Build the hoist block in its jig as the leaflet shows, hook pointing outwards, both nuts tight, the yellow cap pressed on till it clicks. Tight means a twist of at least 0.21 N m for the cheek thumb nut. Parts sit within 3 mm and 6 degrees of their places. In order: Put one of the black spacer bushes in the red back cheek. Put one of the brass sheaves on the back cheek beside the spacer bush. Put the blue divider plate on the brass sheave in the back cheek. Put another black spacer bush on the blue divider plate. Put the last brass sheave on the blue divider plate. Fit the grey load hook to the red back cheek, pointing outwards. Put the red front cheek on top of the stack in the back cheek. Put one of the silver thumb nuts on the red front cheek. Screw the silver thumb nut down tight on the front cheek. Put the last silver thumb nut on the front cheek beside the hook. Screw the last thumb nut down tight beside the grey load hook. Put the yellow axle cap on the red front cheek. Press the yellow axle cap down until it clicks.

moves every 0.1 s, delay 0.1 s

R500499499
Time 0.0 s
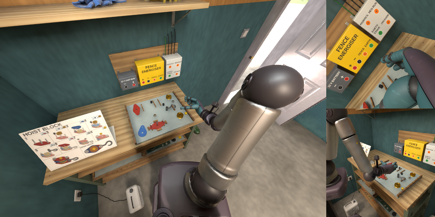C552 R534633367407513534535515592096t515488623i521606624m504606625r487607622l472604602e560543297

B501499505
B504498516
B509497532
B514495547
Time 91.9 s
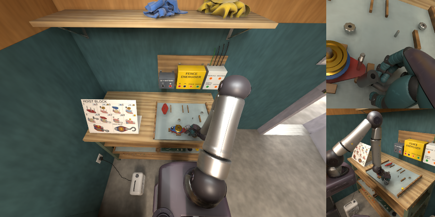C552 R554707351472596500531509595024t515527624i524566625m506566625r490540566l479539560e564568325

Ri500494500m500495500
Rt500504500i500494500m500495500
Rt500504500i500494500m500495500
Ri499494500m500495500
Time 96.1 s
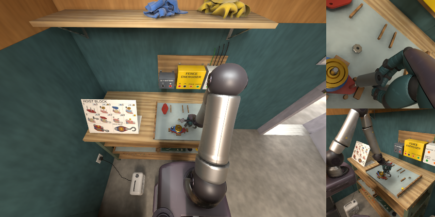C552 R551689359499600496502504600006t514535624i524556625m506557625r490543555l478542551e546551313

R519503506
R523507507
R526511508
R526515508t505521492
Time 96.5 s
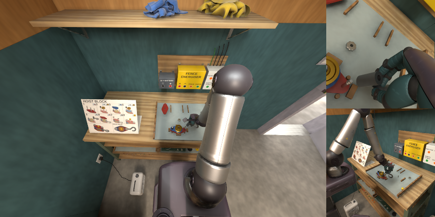C552 R556690361499600495502505600006t514535624i524556625m506557625r490543555l478542551e551552314

R525518508
R522521507501500500500
R518522505502500499500e508522519
R513522503502499497500
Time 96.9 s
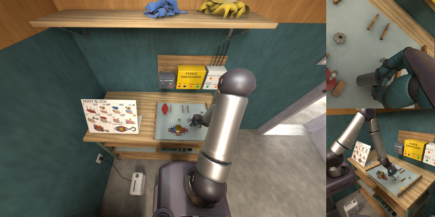C552 R564696364499600496502504600006t515535624i524556626m506557625r490543555l478542551e558558318

R506521502504497495500
R501519500505496493500
R498516499506496492500
R498513498506496491500
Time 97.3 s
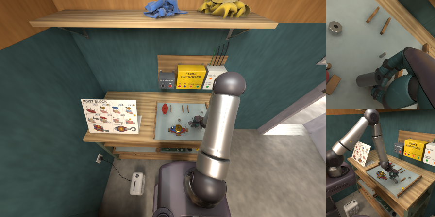C552 R567703365503600499500501600006t515535624i524556626m506557625r490543556l478542551e556565325

R498509498505497492500
R499506498503497494500
hold
R500501499501499498500
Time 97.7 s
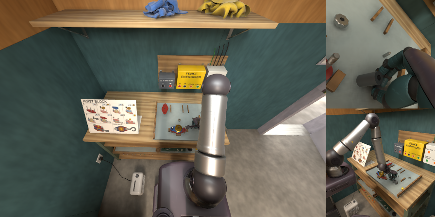C552 R567707365512599505496496600006t515535624i524556626m506557625r490543555l478542551e549571330

hold
hold
hold
Rt503516494i498490496m499493497
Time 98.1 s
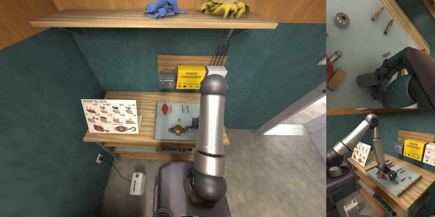C552 R567707366513599506495495600006t515535624i524556626m506557625r490543556l478542551e548571331

R500500499t501506499i499497499m500498499
Rt500499500i500501500m500501500
Rt500497500i500503500m500503500
Rt500495500i500505500m500505500
Rt500487500i501515499m500514500r500498504l500498504
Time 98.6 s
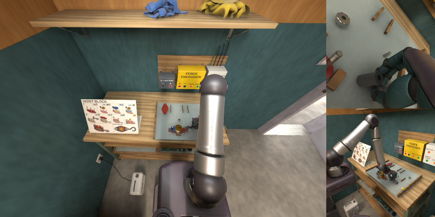C552 R567707366513599506495495600011t515533624i524559626m506559625r490543555l478542551e548571331

Rt500491500i500512499m500511500l500499503
Ri500507500r500498507l501498506
Rr500499504l501500503
Rr500500504l500500503
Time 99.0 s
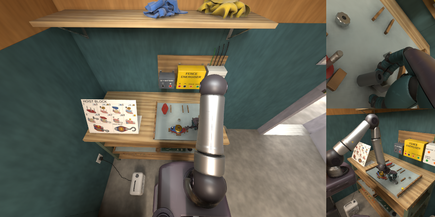C552 R567707366513599506495495600033t515523624i524571625m506570625r490541561l478540556e548571331

Rr500500502l500500502
Rr500500502
R500498499r500500502
R500491499l501500501
R500482499501501501500r500499501
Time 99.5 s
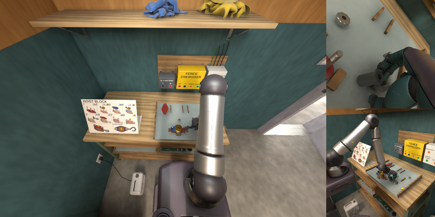C552 R567707366513599506495495600033t515523624i524570626m506570625r490541565l478540558e548571331

R500472498506507501500l500499501
R499466497511514501500
R496470497518525500500
R495478497522535499500
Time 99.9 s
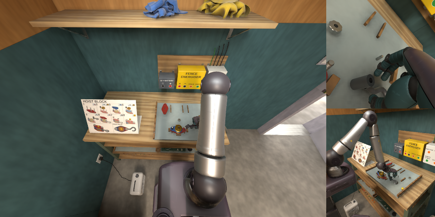C552 R567700365513599510501490599033t515523624i524570626m506570625r490540566l478539559e546566327

R495487497520542497500
R497492497515545497500l501500500
R498495497507545500500
R498497498500545504500
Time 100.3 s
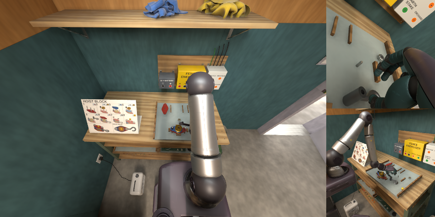C552 R566694366521595524540469586033t515523624i524570626m506570625r490540566l478539560e531567328

R497499499495544510500
R496501501492542517500e502485488
R496503502490540524500e536482492
R497505502490539529500e560483495
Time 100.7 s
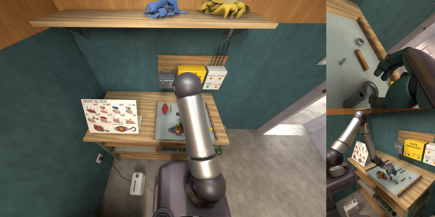C552 R566693365523597511578475557033t515523624i524570626m506570625r490540566l479539560e522565324

R499506502492532528500e561490498
R499508501495525524500
R499507500497515516500
hold
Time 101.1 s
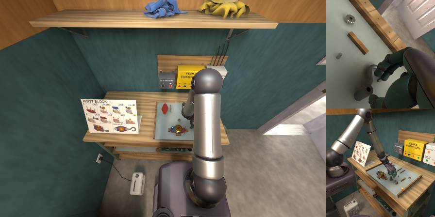C552 R564696365495600497597505524033t515523624i524570626m506570625r490540566l479539560e539561323

hold
R501500499
hold
hold
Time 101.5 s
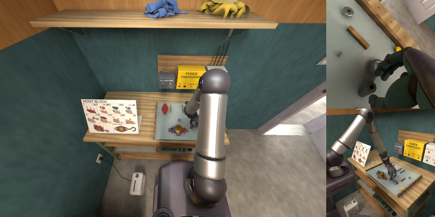C552 R564697365488599497598513517033t515523624i524570626m506570625r490540566l479539560e544561324

R500502500498500500500
R499505501497499500500
R498509501
R498512500
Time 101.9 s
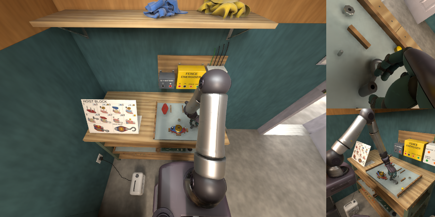C552 R563698366488599494598513518033t515523624i524570626m506570625r490540566l479539560e544562324

R498513499499500499500
R498512498
R499508498
R500505499
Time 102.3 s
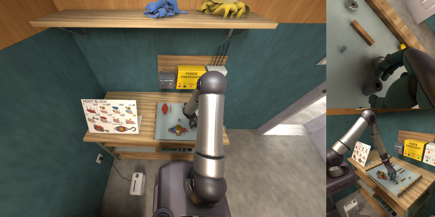C552 R563702366489599493598512518033t515523624i524570626m506570625r490540566l479539560e544565327

R500503499
R500501499
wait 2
Rt500504500i500494500m500496500
hold
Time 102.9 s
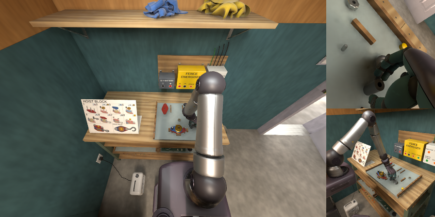C552 R562703366489599493598512518033t515523624i524570626m506570625r490540566l479539560e543567328

Rt500504500i500494499m500496500
Rt500504500i500494499m500496500
Ri500495500m500496500
Rt500503500m500496500
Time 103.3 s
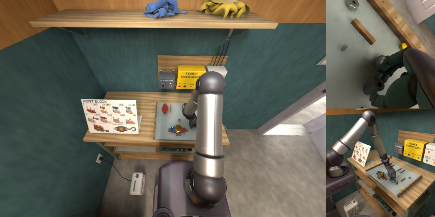C552 R562703366489599493598512518022t515527624i524563625m506566625r490540566l479539560e543567328

R500500499t500504500i499502500m500496500
Rm500498500
Ri499497499
Rt501512496i499491498m500494497r500501498l500501498
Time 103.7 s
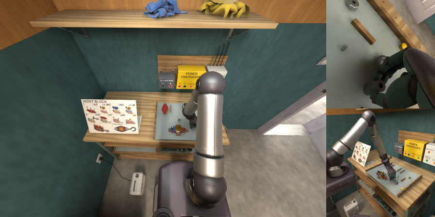C552 R562703366489599493598512518017t515530624i523562625m506563626r490540566l479539560e543567328

R501500499t502521492i499487496m500489495r500500497l500500497
Ri499490497r500500497l501500497
Rt501515495i499494498m499491496r500500497l501500497
Rr500500497
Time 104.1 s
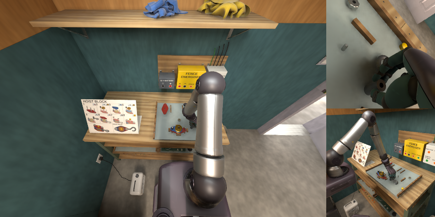C552 R562703366489599493598512518012t515533623i524558624m507562625r490540563l479539557e543567328

Rr500500497l500500498
Ri499494498m500490496r500500497l500500498
hold
Ri499495499r500501498l500501498
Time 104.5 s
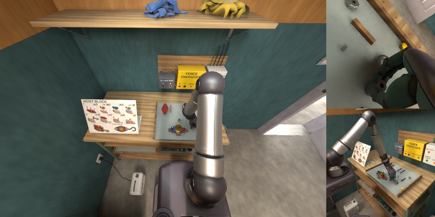C552 R562703366489599493598512518011t516533623i524557624m505562625r490540560l479539554e543567328

hold
hold
Rt500515495i499495498m500489496r499501498l500501499
hold
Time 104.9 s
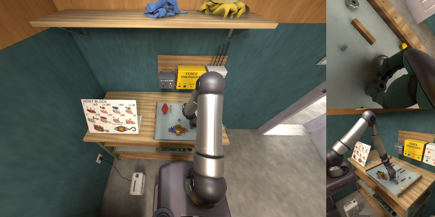C552 R562703366489599493598512518011t516533623i524556625m506562625r490541558l479540552e543567328

hold
Rr500502499l500501499
hold
hold
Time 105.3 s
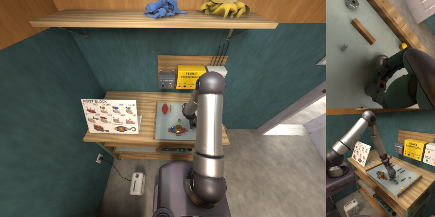C552 R562703366489599493598512518011t516533623i524556624m506562625r490542556l478541551e543567328

R500499499501501499500
R500498498501502498500
R500497498501503495500
R500495499500504493500
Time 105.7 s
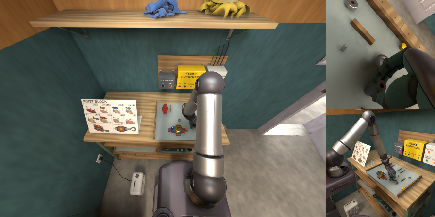C552 R562703365490599494598511516011t516533623i524556624m506562625r490543556l478542551e542567328

R499493499500506491500
R499492499500507489500
R499492499501507489500
R499493499501506490500t501514496m499487494
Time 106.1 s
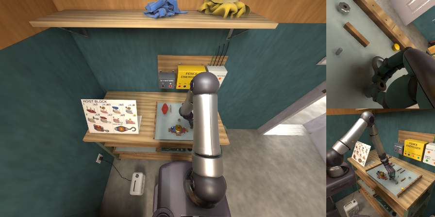C552 R562701365500600494599501510011t515534623i524556624m506563626r490543556l478542551e538567328

R499495499501504493500
R500496499500503495500t501515495m500486493
Rt501518494i498494498m500485492
Rt502520493i498493498m500484492
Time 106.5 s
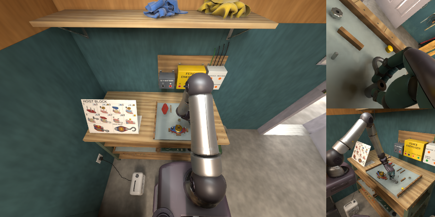C552 R562700365507600495600493505011t515534623i524556624m506563626r490543556l478542551e534569329

R501498499t502521492i498492497m499483491
Rt502522492m499482491
hold
hold
